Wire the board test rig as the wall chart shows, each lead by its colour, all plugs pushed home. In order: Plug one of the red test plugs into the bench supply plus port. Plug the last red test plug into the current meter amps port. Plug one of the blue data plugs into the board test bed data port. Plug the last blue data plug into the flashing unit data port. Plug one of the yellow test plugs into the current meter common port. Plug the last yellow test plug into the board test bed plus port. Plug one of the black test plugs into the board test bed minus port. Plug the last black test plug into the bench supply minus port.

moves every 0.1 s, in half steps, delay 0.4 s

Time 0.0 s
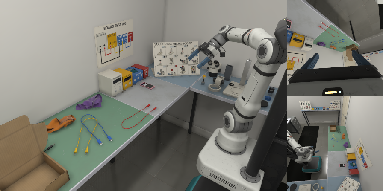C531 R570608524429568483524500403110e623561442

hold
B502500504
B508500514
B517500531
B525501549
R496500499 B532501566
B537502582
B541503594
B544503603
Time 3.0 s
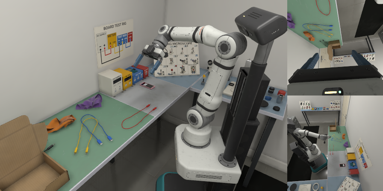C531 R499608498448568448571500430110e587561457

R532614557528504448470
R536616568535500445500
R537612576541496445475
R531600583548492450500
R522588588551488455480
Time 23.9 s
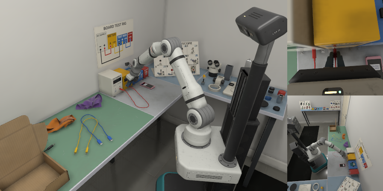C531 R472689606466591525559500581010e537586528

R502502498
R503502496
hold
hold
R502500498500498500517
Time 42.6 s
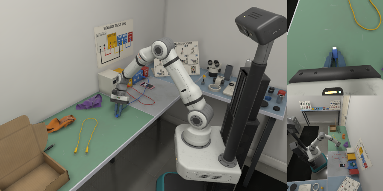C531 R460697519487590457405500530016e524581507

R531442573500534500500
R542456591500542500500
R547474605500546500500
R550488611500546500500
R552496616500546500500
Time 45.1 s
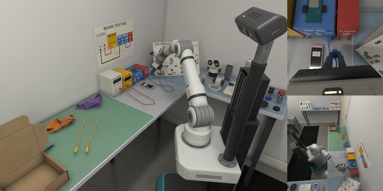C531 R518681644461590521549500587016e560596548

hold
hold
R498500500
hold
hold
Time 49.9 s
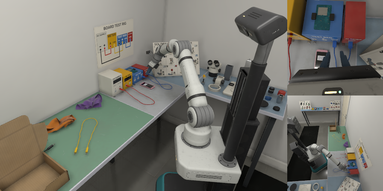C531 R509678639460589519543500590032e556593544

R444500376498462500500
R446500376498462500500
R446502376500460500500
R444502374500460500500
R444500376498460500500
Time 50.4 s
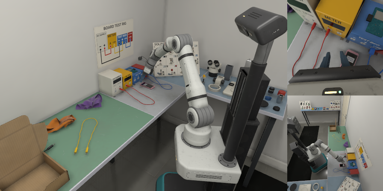C531 R495679606455589504508499600032e552581529

R446500376498462500500
R448502376498462500500
R448500376500460500500
R448500378500460500500
R448500376498462500500
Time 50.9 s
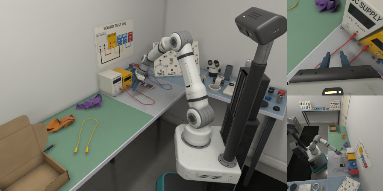C531 R482679576457590490476499597032e547574516

R448502376498462500500
R448502378498462500500
R448500378498462500500
R448500378500460502500
R448502378500460502500
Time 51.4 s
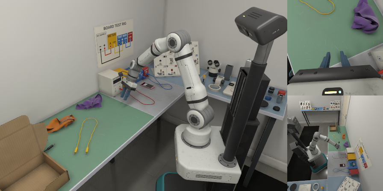C531 R468679543463590476443499582032e542571504

R448502378498462500500
R448502378498462500500
R448500378500462502500
R450500379500462502500
R450502379498462500500
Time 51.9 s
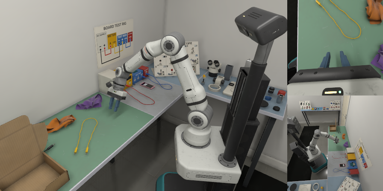C531 R453680506476590463416500554032e533572494

R449506381498462500500
R450512385500464500500
R457518394500468500500
R467526414498474502500
R477530439498482502500
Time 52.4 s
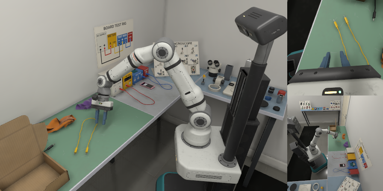C531 R440680474491590457402500522032e521576483

R488526465
R495518483500498500500
R499508496
hold
R500500500
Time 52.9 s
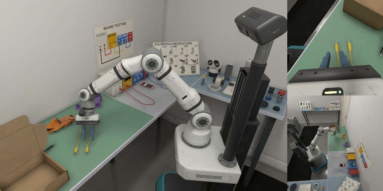C531 R430686449502590456400500495032e508585473

hold
R500502498500500500495
R499512494500498500500
R498524489500498500491
R498532487
R500534488
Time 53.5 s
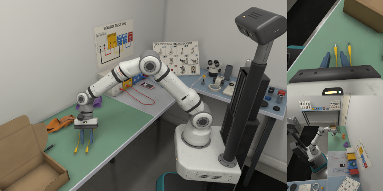C531 R430689447503590456400500494032e507587472

R499528494
R500520498
hold
hold
R500504500500498500478
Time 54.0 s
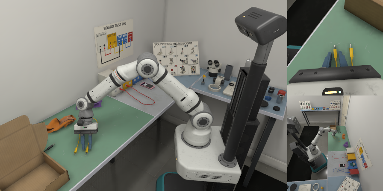C531 R429696444503590456400500493023e504590471

hold
R502504500500500500500
hold
hold
hold
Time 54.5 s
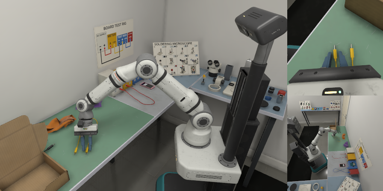C531 R429697444503590456400500492023e503591471

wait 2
R498496500
R500486502500502500500
R506466513500508500500
R513448529500516500500
R519440552500526500500
R525444574500534500500
R533456594500540500500
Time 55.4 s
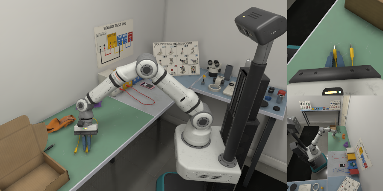C531 R429696444503590456400500493010e503590471

R539470605500544500500
R542486612500548500500
R543496616500548498500
R543500618500546498500
R545500620502546500500
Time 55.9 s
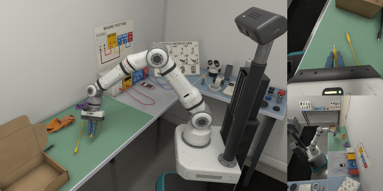C531 R435682460491590456402500519010e517579478

R546500621502548500500
R545500620502548498500
R545500620500548498500
R545500620500548500500
R546500623502548500500
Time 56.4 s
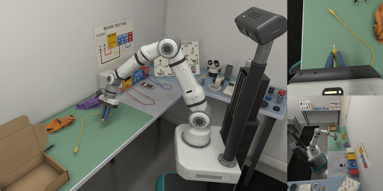C531 R446681491474589464419500559010e531571488

R546500623502546498500
R546500623500546498500
R546500623500548500500
R546500623502548500500
R546500621502548498500
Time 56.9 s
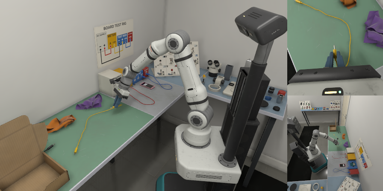C531 R458680523460589479453500588010e541569496

R546500623502548498500
R548500623500548500500
R548500623500548500500
R548502623502548498500
R546502621502546498500
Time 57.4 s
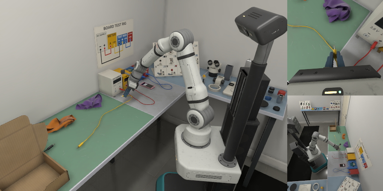C531 R470680553455589495490500600010e546570505

R543504616502544500500
R529512603502538500500
R513522584500530500500
R495530560500518500500
R484530540502508500500
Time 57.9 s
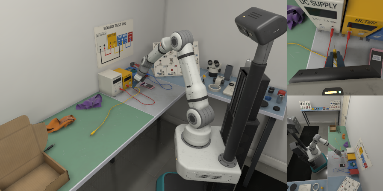C531 R484681588459590516538500593010e548574516

R484522521
R488514510
R493506505500500500500
hold
hold
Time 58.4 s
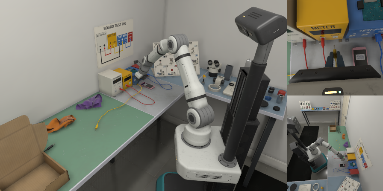C531 R487686608464590525558501581010e545582527

hold
R497502504
R493504507
R488504512
R485502514
R488502512
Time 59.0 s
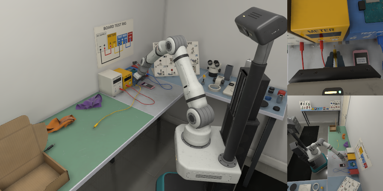C531 R485688610464590526558500581010e544583529

R488502510
R490500508
R493498505
R493500503
hold
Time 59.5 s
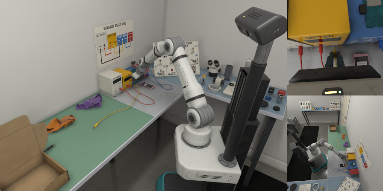C531 R482689613464590526558500581010e542586531

R498500502500500500500
hold
R498502500
R498502500
R493502503
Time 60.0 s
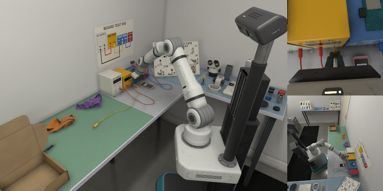C531 R481689614464590526559500581010e541587532

R491500506
R486502510
R484502511
R484502511
R481502513
hold
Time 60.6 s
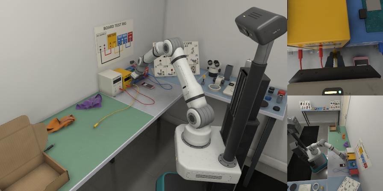C531 R480689615464590526559500581010e541587532

hold
R495502503
R502502498
hold
hold
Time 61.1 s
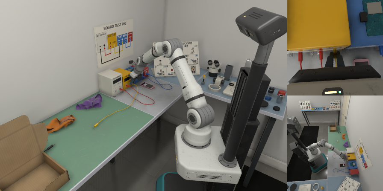C531 R478689616465590525559500581010e539589533

R502500498500500500517
R500500500
hold
hold
R500500500
hold
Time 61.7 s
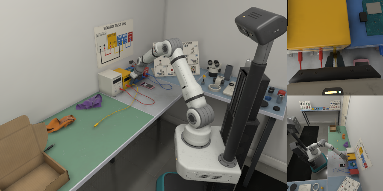C531 R478689616464589526559500581010e540588533

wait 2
R505492497500500500480
R510482492500500498492
R515470485500498498500
R515462476500494500509
R506460458500488500500
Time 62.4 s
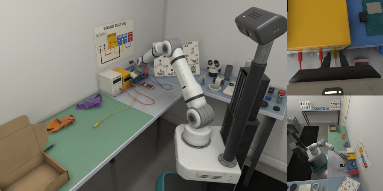C531 R478689616464589526559500581027e540588533

R492466435498478500503
R472480411498466500500
R456492396500456500500
R447500384500450500500
R443502379500446500500
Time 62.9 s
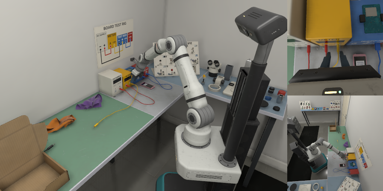C531 R481681608463590524553499585031e543582527

R443502379498446500500
R444502377498446500500
R444502377498446500500
R444502377500446500500
R446502378498446502500
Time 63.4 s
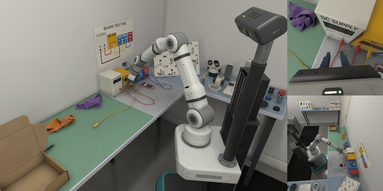C531 R470679582456590509518499598031e542576516

R446502378498446502500
R445502380498448500500
R446502378500448500500
R448504378500446500500
R449504381498446500500
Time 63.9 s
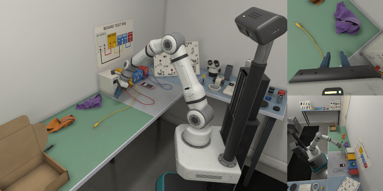C531 R454680546459590484464500593031e537574507

R452512387498450500500
R456520398498456502500
R465526418498466502500
R472528442500476500500
R484526466500488500500
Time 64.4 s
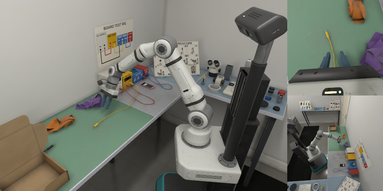C531 R440681514472590466424500565031e526577499

R493518484
R499508496
hold
R500500500500498500500
hold
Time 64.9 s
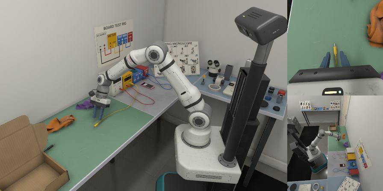C531 R432688497480590460411500545031e516582494

hold
R499512496500500500495
R496526491500498500491
R494534489500496500500
R494534491
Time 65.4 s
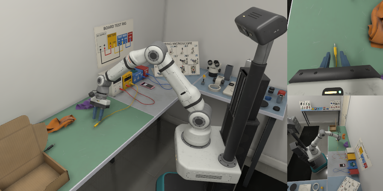C531 R432688497480590460411500545031e515583494

R497526495
R500518498
R502508500
hold
hold
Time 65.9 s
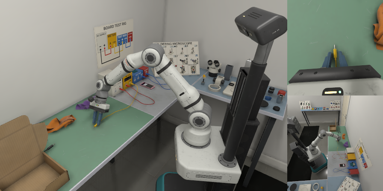C531 R431695495481590460410500543022e512586494

R500504500500500500478
hold
R500504500
hold
hold
hold
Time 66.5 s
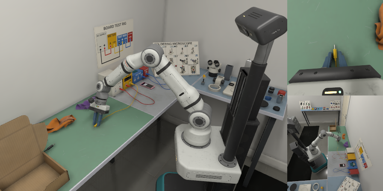C531 R431697495481589460410500543016e511587495

R500496500
R501484504
R507462516500506500500
R517444530500514500500
R531440553500524500500
R543444575500534500500
R551458595500540500500
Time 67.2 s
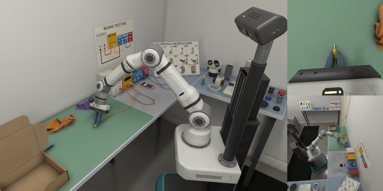C531 R431696495481590460410500543010e512586495

R558474604500542500500
R562490611500542500500
R566498614500542498500
R568500615500542498500
R566500616500542498500
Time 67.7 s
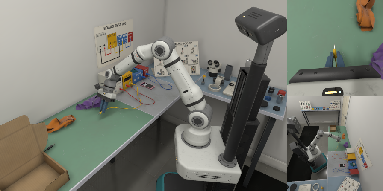C531 R438683508472589465421500561010e525577497

R566500616500544498500
R566502616502544500500
R568500617502542500500
R568500617502542498500
R568500617500544498500
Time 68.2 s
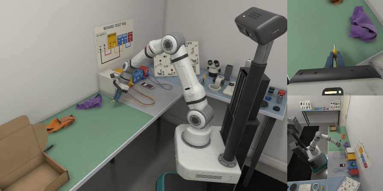C531 R457680541460589479454501589010e537573505

R568500617500544500500
R569500619502544500500
R570502617502542498500
R568500617500542498500
R568502617500544500500
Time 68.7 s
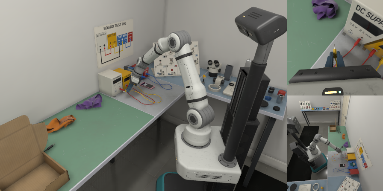C531 R475680573456589496492501600010e545574514

R568502615502544500500
R564504612502540498500
R548512601500534498500
R529522585500528500500
R505528562502518500500
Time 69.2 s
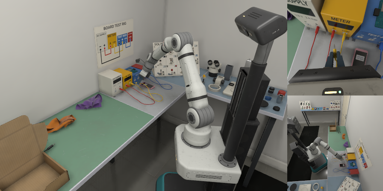C531 R493681604458590513532501595010e551578525

R488528541502510500500
R483524523
R488516512
R493508505
hold
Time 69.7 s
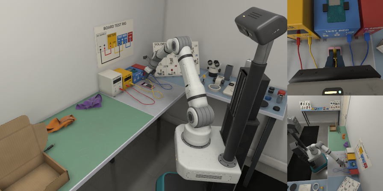C531 R504685629463590525557501582010e553587537

hold
hold
R497500504
R493502507
R488504512
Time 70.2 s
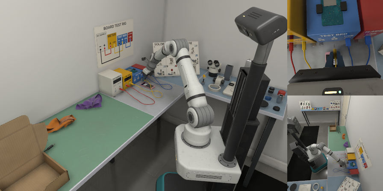C531 R502689632464590526559500581010e551591541

R485504514
R485502514
R488500512
R490500508
R493500505
R495500503
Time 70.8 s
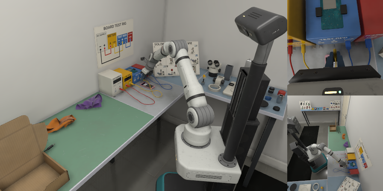C531 R500689634464590526559500581010e550593542

hold
hold
R495500503
R491502506
R486502512
